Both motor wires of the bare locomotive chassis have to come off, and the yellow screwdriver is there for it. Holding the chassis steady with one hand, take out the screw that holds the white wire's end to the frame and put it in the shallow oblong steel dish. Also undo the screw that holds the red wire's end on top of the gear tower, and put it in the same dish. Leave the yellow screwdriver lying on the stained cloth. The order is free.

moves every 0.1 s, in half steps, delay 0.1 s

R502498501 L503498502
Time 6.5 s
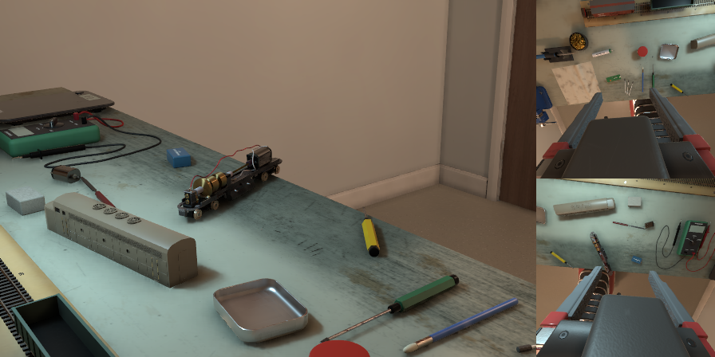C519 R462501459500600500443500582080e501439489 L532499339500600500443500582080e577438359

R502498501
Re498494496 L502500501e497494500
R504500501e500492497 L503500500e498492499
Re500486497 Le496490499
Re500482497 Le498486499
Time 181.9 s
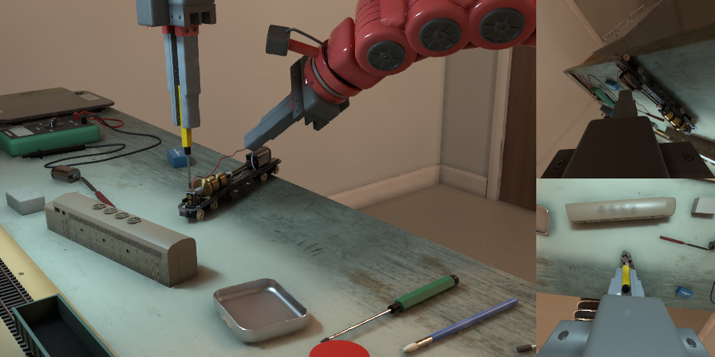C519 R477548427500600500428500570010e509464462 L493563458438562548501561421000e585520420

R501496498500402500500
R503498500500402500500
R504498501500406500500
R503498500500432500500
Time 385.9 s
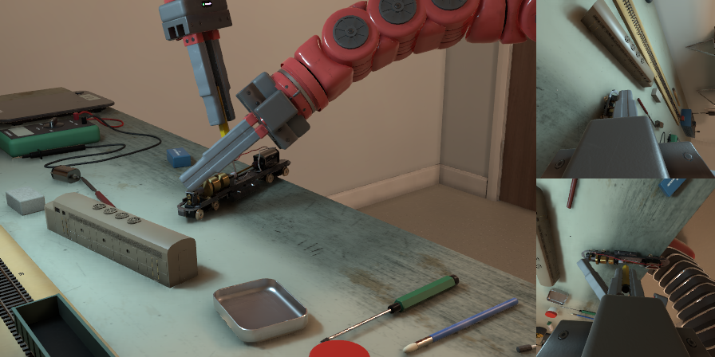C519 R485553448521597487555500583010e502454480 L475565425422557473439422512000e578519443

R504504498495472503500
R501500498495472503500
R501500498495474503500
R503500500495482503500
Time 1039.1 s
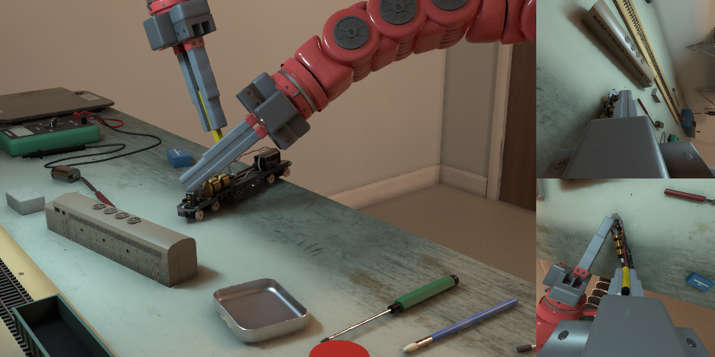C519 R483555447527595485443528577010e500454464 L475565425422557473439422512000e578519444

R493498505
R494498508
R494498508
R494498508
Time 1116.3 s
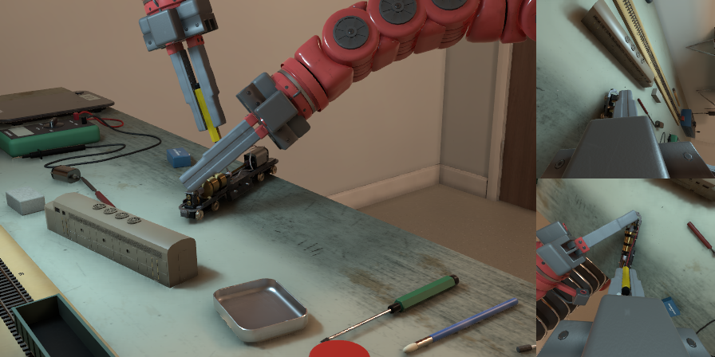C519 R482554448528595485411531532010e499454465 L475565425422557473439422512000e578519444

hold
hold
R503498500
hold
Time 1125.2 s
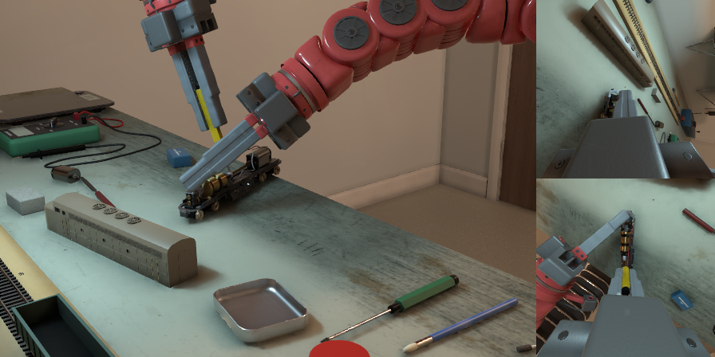C519 R483554448529594484420533550010e500456464 L475565425422557473439422512000e578519444

hold
hold
hold
R503500500
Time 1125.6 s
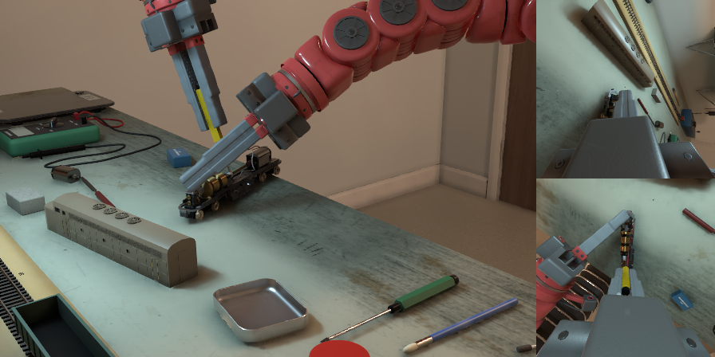C519 R483554448529594484420533550010e500456464 L475565425422557473439422512000e578519444

hold
hold
hold
hold
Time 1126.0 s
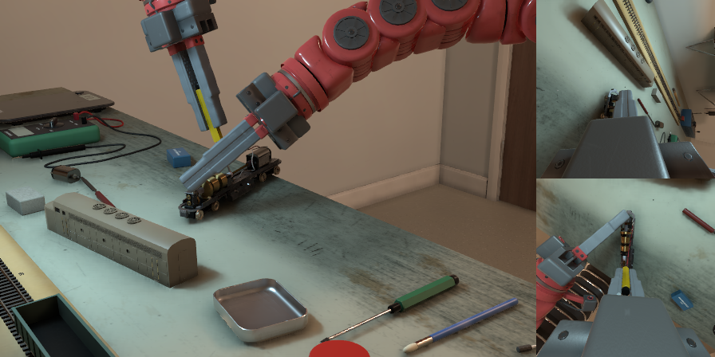C519 R483554448529594484420533550010e500456464 L475565425422557473439422512000e578519444

R503500500504514498500
R503500500508524496500
R503500500508524496500
hold
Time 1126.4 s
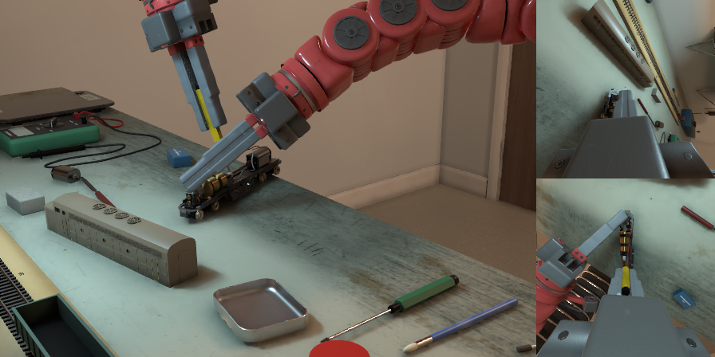C519 R483554448529594484423533555010e500456464 L475565425422557473439422512000e578519444

hold
hold
hold
R503500500496486502500
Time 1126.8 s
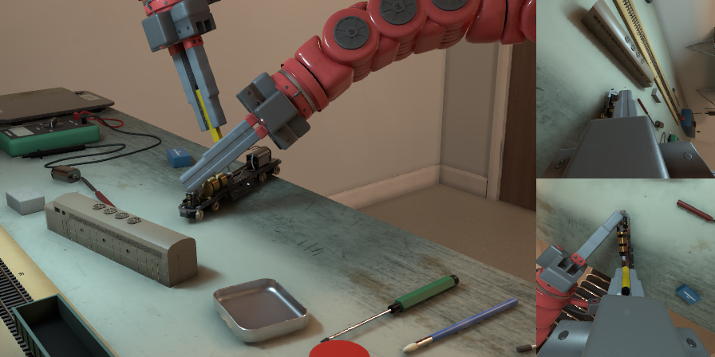C519 R483554448529594484427532561010e500457464 L475565425422557473439422512000e578519444

R503500500492476504500
R503500500492476504500
hold
hold
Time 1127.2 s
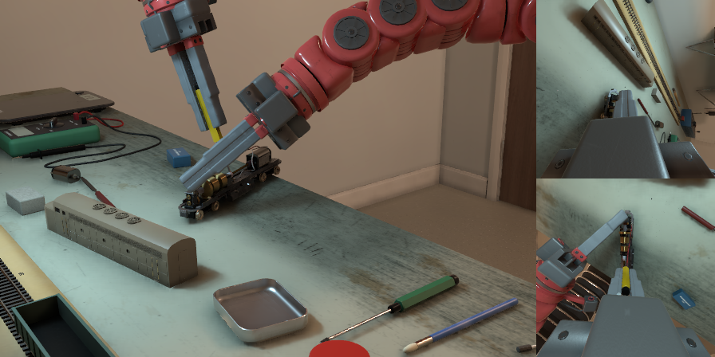C519 R483554448529594484421533552010e500456465 L475565425422557473439422512000e578519444

hold
hold
R504500498498488503500
R504500498493476505500
R504500498493476505500
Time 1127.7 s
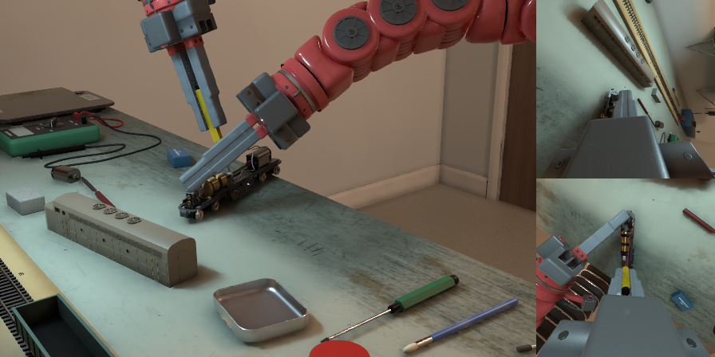C519 R483554448529594484420533549010e500456465 L475565425422557473439422512000e578519444

hold
hold
hold
hold
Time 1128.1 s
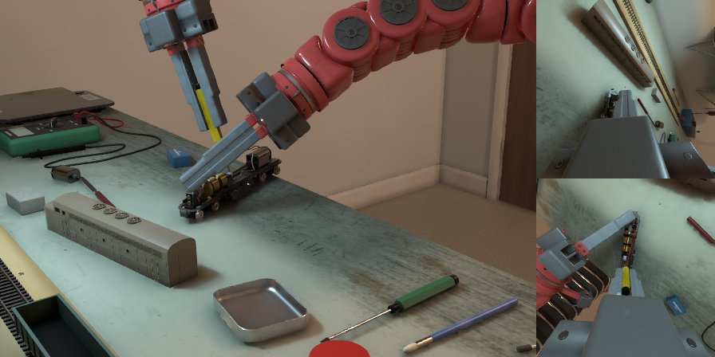C519 R483554448529594485414533540010e499456464 L475565425422557473439422512000e578519444

R504500498496488502500
R503500500492476504500
R504500501492478504500
hold
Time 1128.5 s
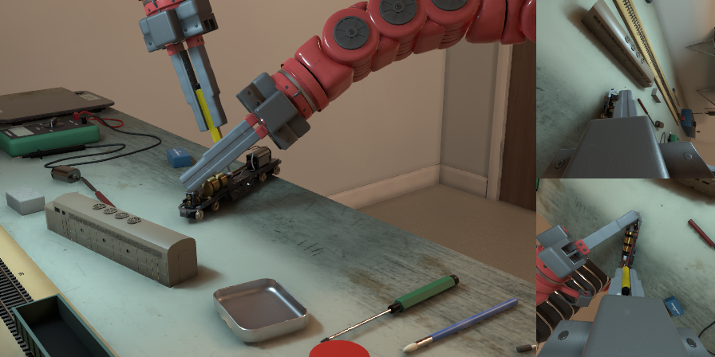C519 R483554448529594485412533535010e499455465 L475565425422557473439422512000e578519444

hold
hold
R506500499500498500500
hold
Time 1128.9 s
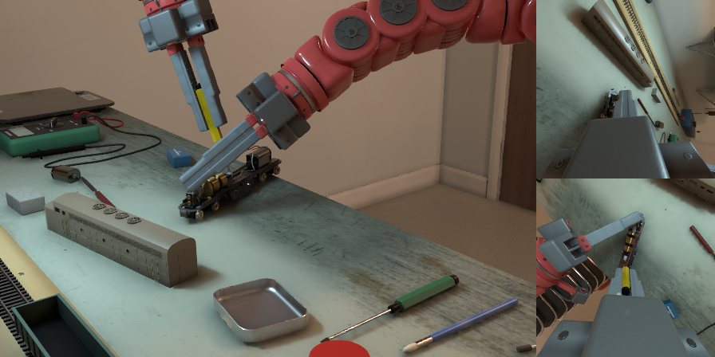C519 R483554448529594484410533529010e499455465 L475565425422557473439422512000e578519444

hold
R506500499496486502500
R504500501492474504500
R504500501492474504500
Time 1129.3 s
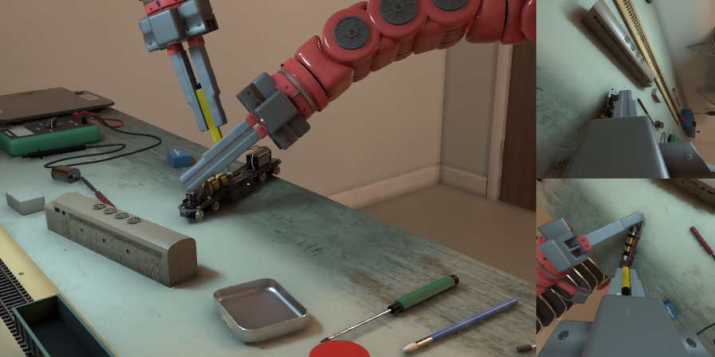C519 R483554448529594484409532527010e499455465 L475565425422557473439422512000e578519444

hold
hold
hold
hold
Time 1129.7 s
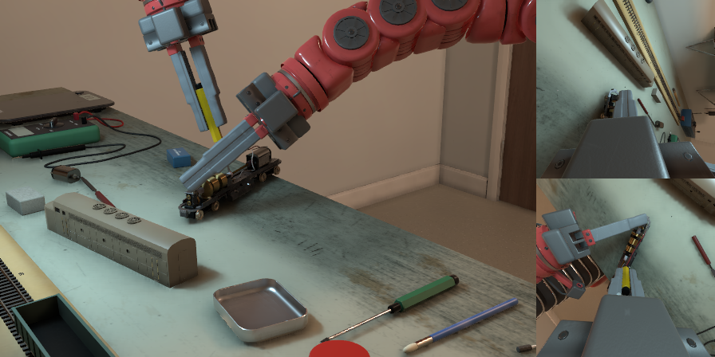C519 R483554448529594484406532515010e498455466 L475565425422557473439422512000e578519444

R504500501496484502500
R504500501492472504500
R506500499493472505500
hold
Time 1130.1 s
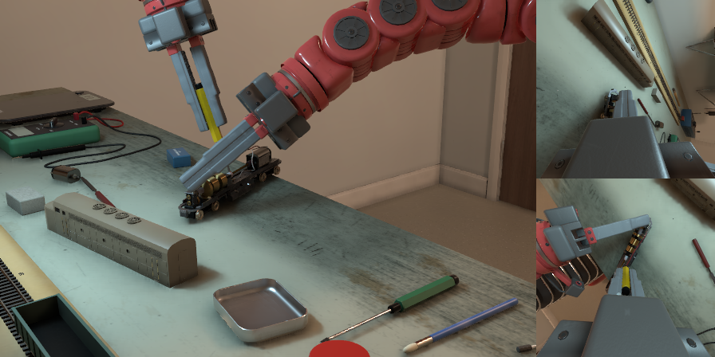C519 R483554448529594484405531509010e498454466 L475565425422557473439422512000e578519444

hold
R502500501500498500500
hold
hold
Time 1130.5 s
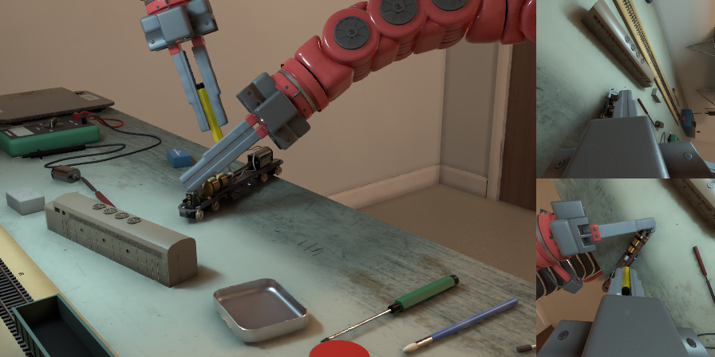C519 R483554448529594484404529501010e498454466 L475565425422557473439422512000e578519444

hold
R503500500498484503500
R503500500493472505500
R504500501493474505500
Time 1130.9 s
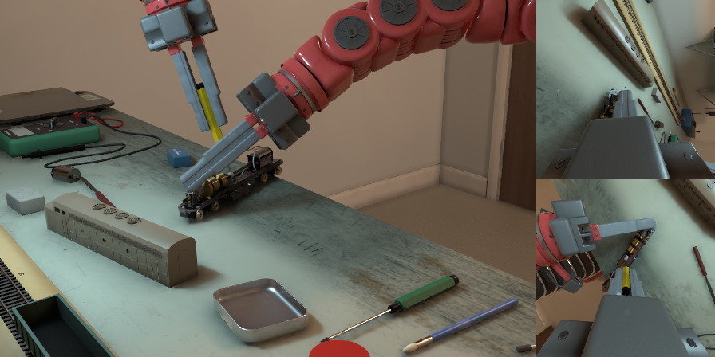C519 R483554448529594484404529500010e498454466 L475565425422557473439422512000e578519444

R502500501496484502500
hold
hold
R503500500
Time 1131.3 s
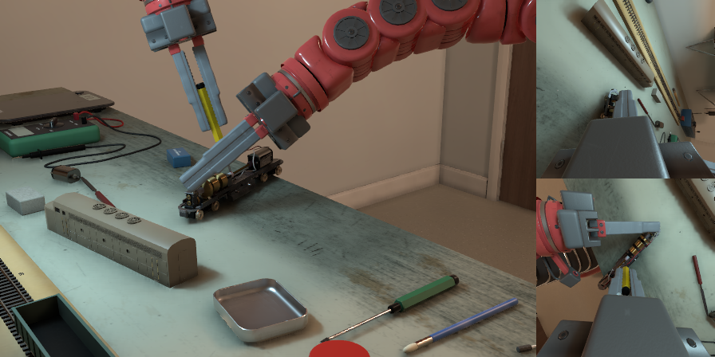C519 R483554448529594484405528488010e497454466 L475565425422557473439422512000e578519444

hold
R503500500499492502500
R503500500495478503500
R502500501492472504500
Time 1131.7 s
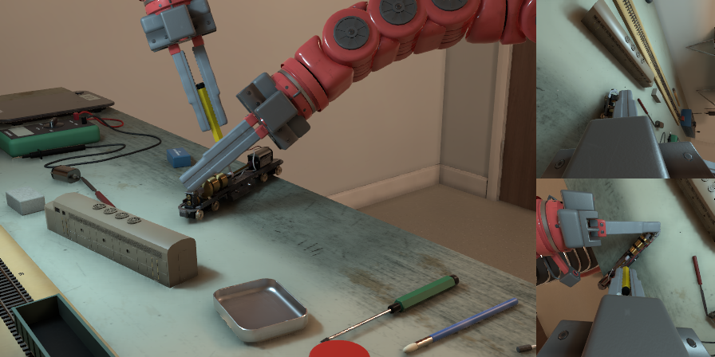C519 R483554448529594484405527487010e497454466 L475565425422557473439422512000e578519444

R504500501493478505500
hold
hold
hold
